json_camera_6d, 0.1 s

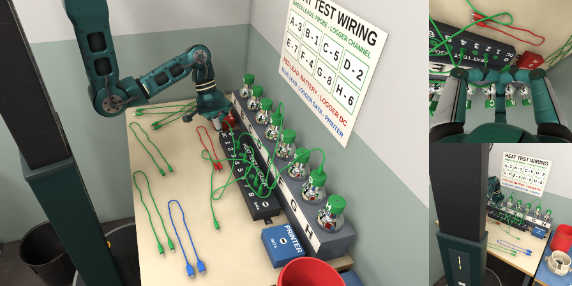R 14 -71 1043, 22 48 85, -16 -84 52, 1, tips 0 -10 137, 4 3 134, -9 5 137. Base. Camera 797, 1 -76 -65
{"arm": {"position": [0.014, -0.071, 1.043], "rotation": [-0.962, 0.252, 0.106, -0.163, -0.841, 0.517], "gripper": 0.001, "thumb": [0.000, -0.010, 0.137], "index": [0.004, 0.003, 0.134], "middle": [-0.009, 0.005, 0.137]}, "base": [0.000, 0.000, 0.000]}

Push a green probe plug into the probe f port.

{"arm": {"position": [0.044, -0.063, 0.998], "rotation": [-0.902, 0.404, 0.151, -0.237, -0.757, 0.610], "gripper": 0.004, "thumb": [0.000, 0.006, 0.124], "index": [-0.012, -0.006, 0.119], "middle": [0.011, -0.007, 0.118]}, "base": [0.000, 0.000, 0.000]}
